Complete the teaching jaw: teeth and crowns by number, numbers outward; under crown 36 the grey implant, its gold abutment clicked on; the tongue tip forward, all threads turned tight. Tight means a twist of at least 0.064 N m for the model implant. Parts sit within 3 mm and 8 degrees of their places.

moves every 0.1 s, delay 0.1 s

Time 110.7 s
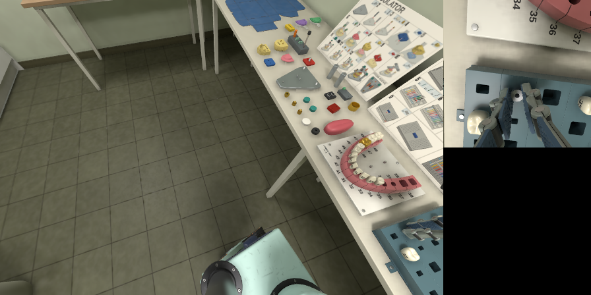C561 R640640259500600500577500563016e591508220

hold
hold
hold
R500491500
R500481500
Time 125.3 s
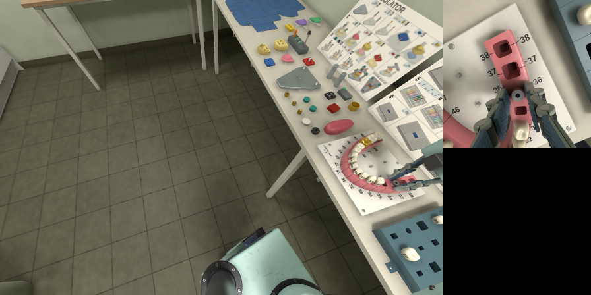C561 R643636294500600499517499401025e586514251

R500500500500442501500
R500500500500442501500
R500500500500443500500
R500500500500443500500
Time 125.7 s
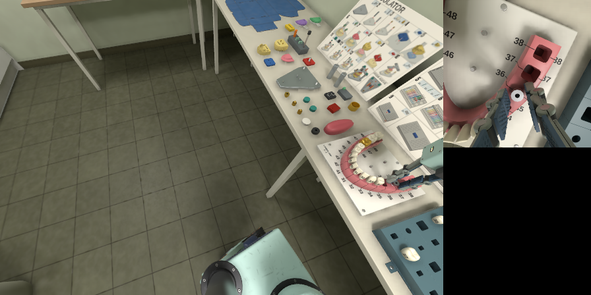C561 R643636294500600499586500449025e591514246

R499500500500443500500
R500500500500443500500e513503484
R500500499500443501500
R500500499500443501500
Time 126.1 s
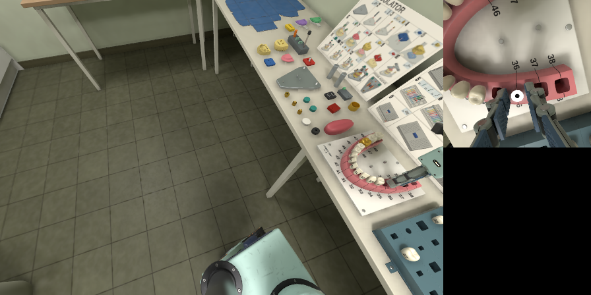C561 R643636294500600499595500531025e595515240

R500500500500443500500
R500500500500456500485
R500500500500478500500
hold
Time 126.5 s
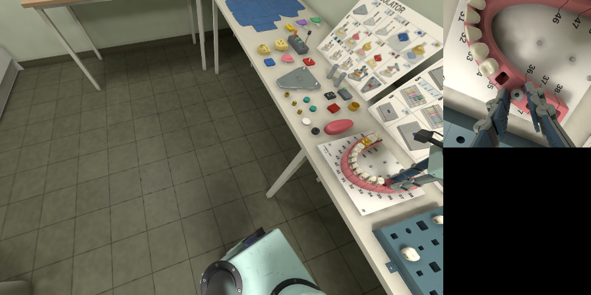C561 R642636294500600499551501586023e600517235

hold
hold
hold
R500500500500500500494
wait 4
R500500501500524500500
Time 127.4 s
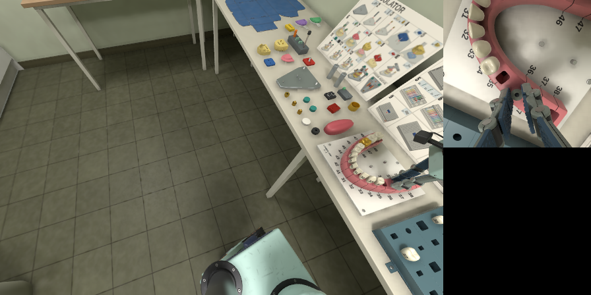C561 R643636294500600499550501587016e600517235

R500500501500548500500
R500500501500558500500
R500500501501557500500
R500501501500557500500
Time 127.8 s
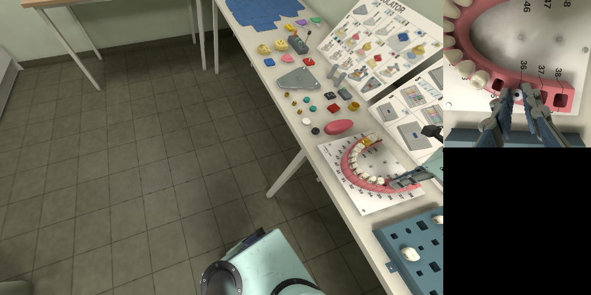C561 R643636294500600499588501547016e597516239

R500501501500557500500
R500501501500558499500
R500501501500558499500
R500501501500557500500
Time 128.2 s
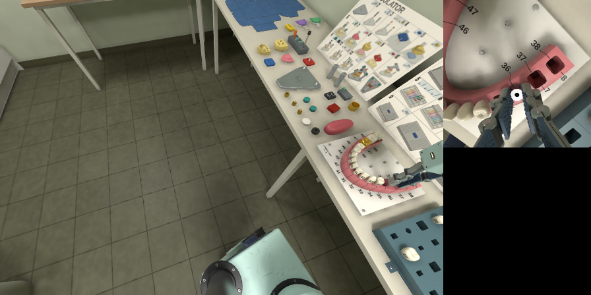C561 R642636294500600499593500464016e592514244

R500501501500557500500
R501501501500557500500
R501501501500558500500
R501501501500558500500
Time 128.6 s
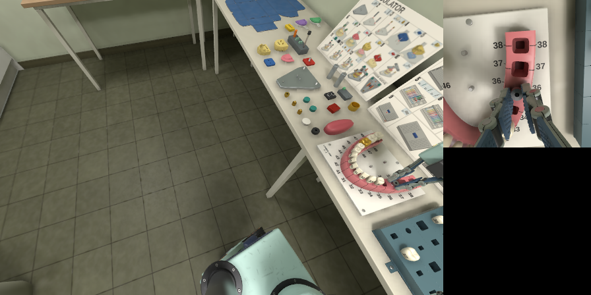C561 R643636294499600500534500406016e588514249

R500501501500558499500
R500501500500558499500
R500501500500557500500
R500501500500557500500
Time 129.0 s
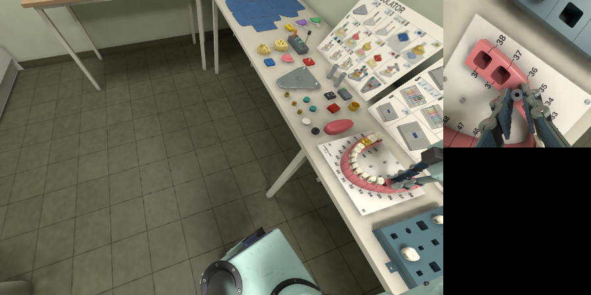C561 R642636294500600500451500413016e584514254

R500501500499555500500
R500501500499541500500
R500501500500527500500
R500501500500520500500
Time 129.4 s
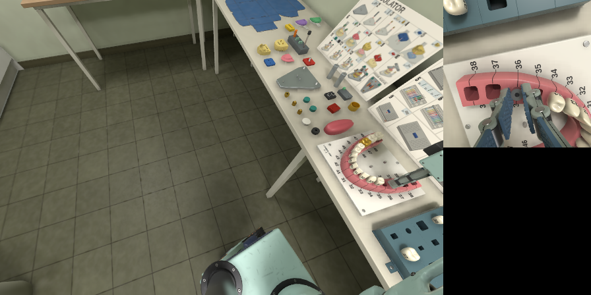C561 R643636294500600500404500471016e580515259

R500501500500519500500
R500501500500519500500
R499501500500521500500
R499501500500534500500
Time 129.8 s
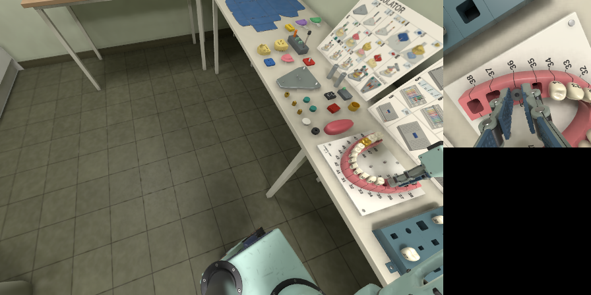C561 R643636294500600500400500500016e579515261

R499501500500545500500
R499501500499533500500
hold
hold
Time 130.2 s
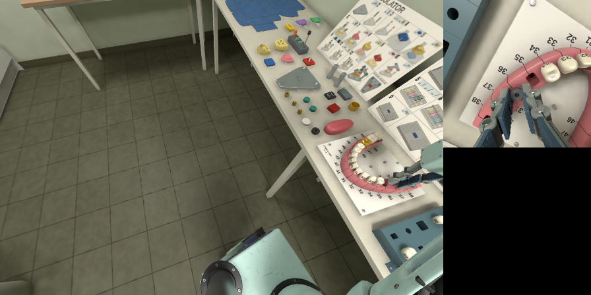C561 R643636294501600500413501549016e576516264

hold
R499501500500500500510
R499501500500500500509
hold
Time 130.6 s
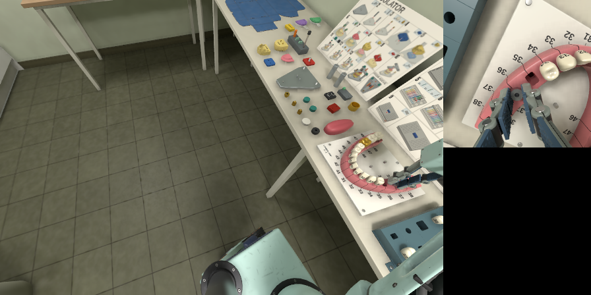C561 R642636294501600500414501551020e575516265

hold
R501500500500487500500
R501500500500464500500
R500500500500448500500
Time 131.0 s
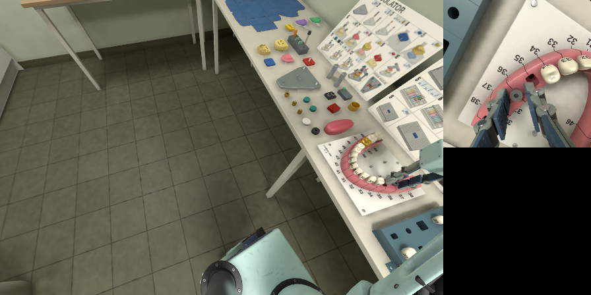C561 R642636294501600500407501538025e576516264

R500499499500442500500
R501499500500442500500
R501500500500443501500
R500500500500443501500
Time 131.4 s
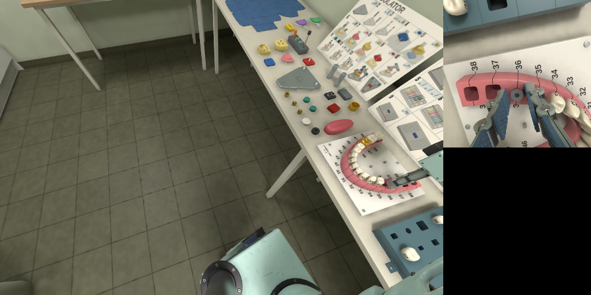C561 R643636294500600500410500456025e580514259

R500500500500442500500
R500500500501443500500
R500500500500443500500
R500499500500442500500
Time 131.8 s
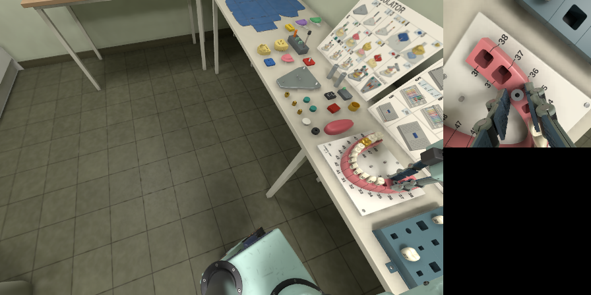C561 R643636294500600500475500403025e585514253

R500499501500443500500
R500500500500443501500
R500501500500443501500
R500500500500443500500
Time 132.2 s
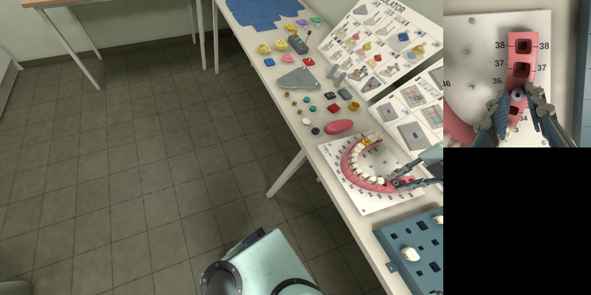C561 R642636294499600499556500417025e589514248

R500500500500442500500
R500500500500443500500
R500500500500443500500
R500500500500443500500
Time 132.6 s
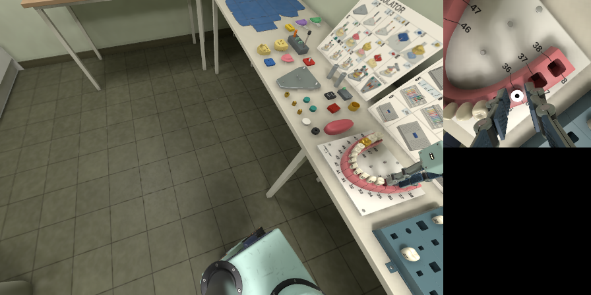C561 R643636294500600499599500489025e593514243

R500500500500443501500
R500500499500443501500
R500500499500442500500
R499500500500455500485
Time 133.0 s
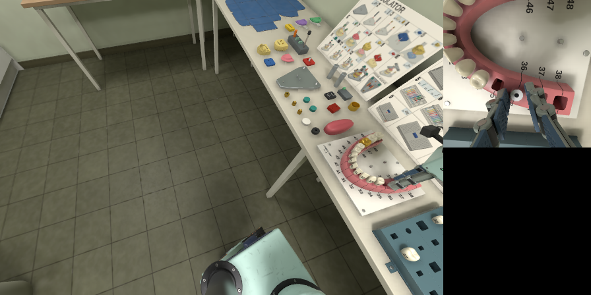C561 R642636294500600499574501568025e597516238

R500501500500478500500
hold
R500500500
hold
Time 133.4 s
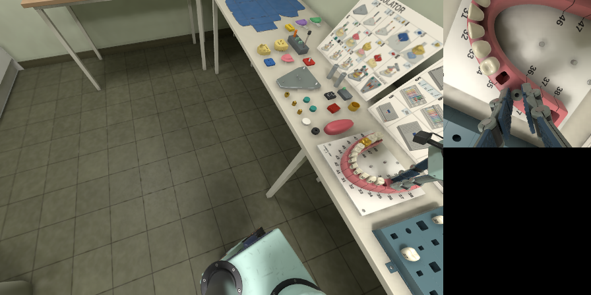C561 R642636294500600499550501587016e600517236

hold
R500500500500500500494
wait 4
R500500500500524500500
R500500501500548500500
R500500501500556500500
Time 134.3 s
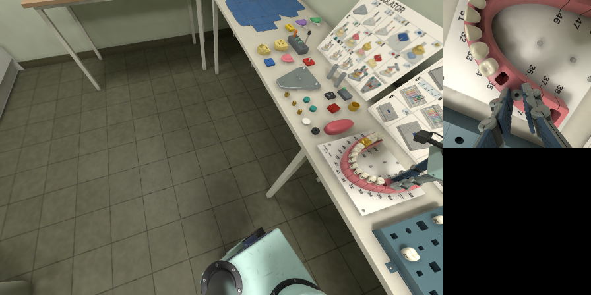C561 R642636294500600499562501579016e599516237

R500500501500557500500
R500500501500558499500
R500500501500558499500
R500500501500557500500
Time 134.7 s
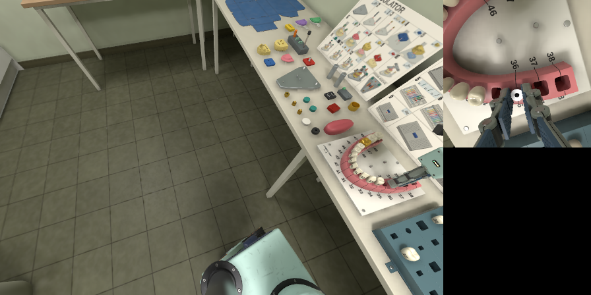C561 R642636294500600499600500506016e594515242

R500500501500557500500
R500500501500558500500
R500500501500558500500
R500500501500558499500
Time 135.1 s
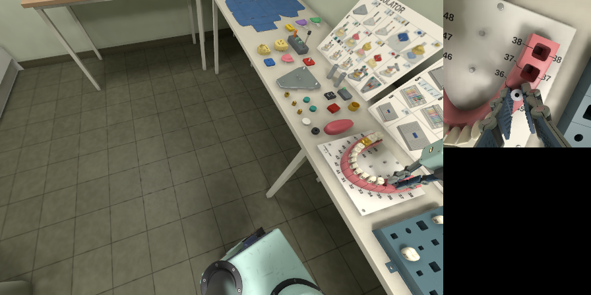C561 R643636294499600499570500429016e590514247

R500500501500557499500
R500500501500556500500
R500500500500557500500
R500500500500557500500
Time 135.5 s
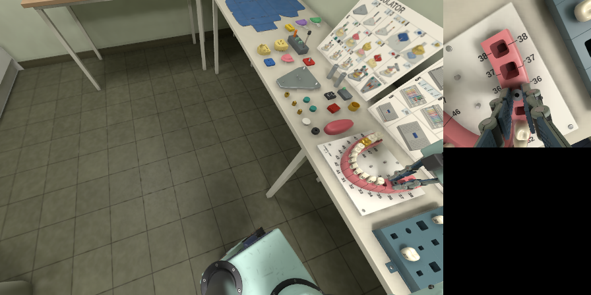C561 R642636294500600500492500400016e586514252

R500501500500556500500
R500501500500550500500
R500501500499542500500
R500501500499533500500
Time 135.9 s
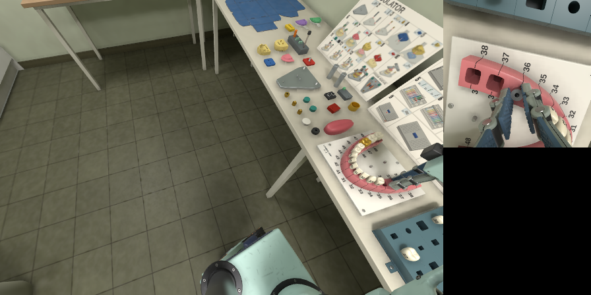C561 R643636294500600500422500437016e582514257

R500500500500526500500
R500500500500518500500
R500501500500512500500
R500501500500507500500
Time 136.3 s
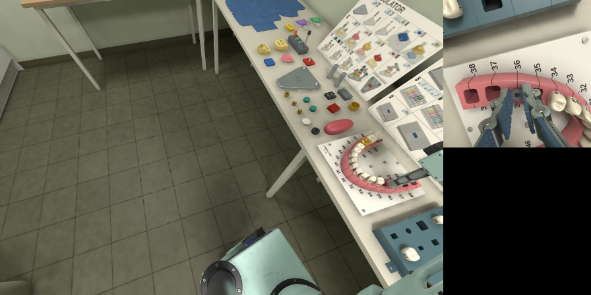C561 R643636294500600500404500472016e580515260

R500501500500505500500
hold
hold
R500500500500500500510
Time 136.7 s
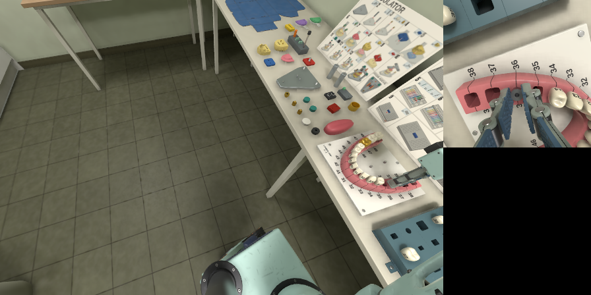C561 R643636294500600500402500480016e579515260

hold
hold
R500500500
R500499500
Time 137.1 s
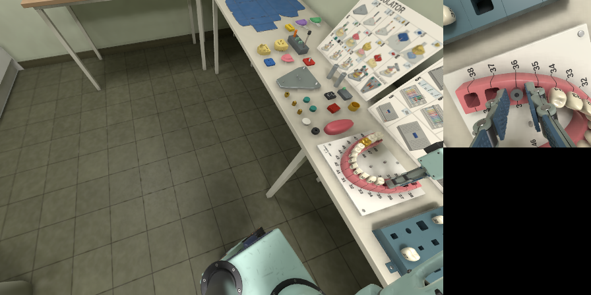C561 R643636294500600500402500480026e579515260

R500493500
R500486500
R500477500
R500472498
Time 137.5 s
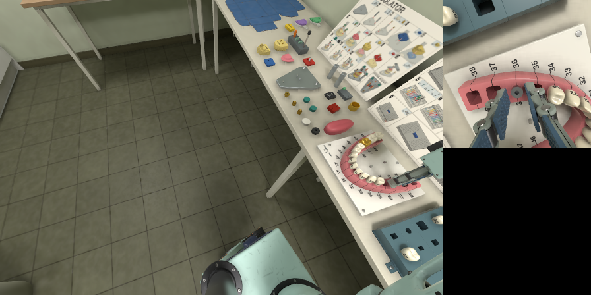C561 R643633294500600500402500480026e578514259

R504476493500501500500
R509485485500502500500
R517492471499503500500
R523496459500504500500
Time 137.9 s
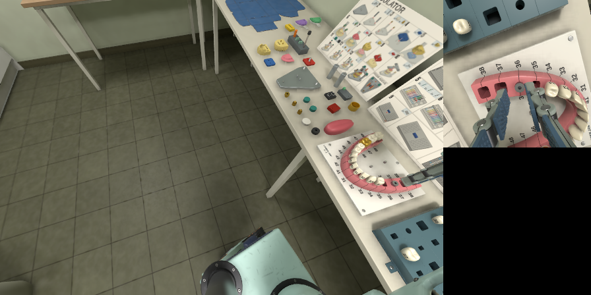C561 R644624290500600500402501481026e576510255

R527498453500505501500
R529500450500505501500
R529502450500505500500
R528503450500505499500
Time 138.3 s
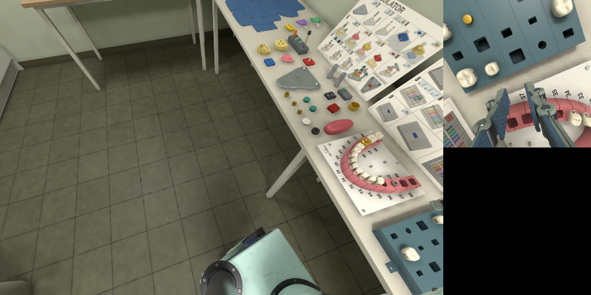C561 R655623271499600500401499488026e582510249

R528505450499505500500
R526509455499504500500
R520513466500503500500
R511514479500502499500
